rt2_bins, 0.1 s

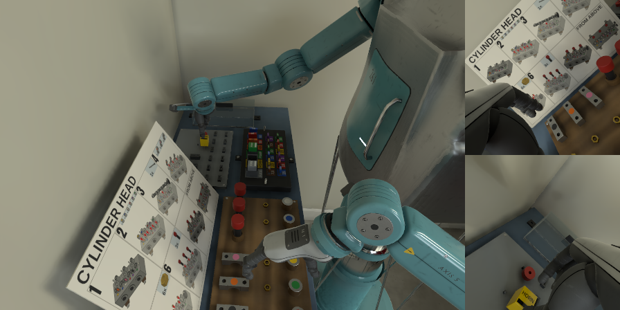R 542 -265 71, 2 2 -100, 5 -100 -2, 23, tips 15 20 124, 15 73 125, 6 44 74. L 306 274 147, -3 0 -100, -100 0 3, 96, tips 15 12 123, 21 -106 124, 4 -106 125. Base. Camera 374 547 647, 6 -76 -64, -100 -8 0

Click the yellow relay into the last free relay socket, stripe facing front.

0 128 128 127 126 129 128 194 128 128 128 128 128 128 128 128 128 128 128 128 128 128 128 0 128 128 128 128 128 128 128 128 128 128 128 128
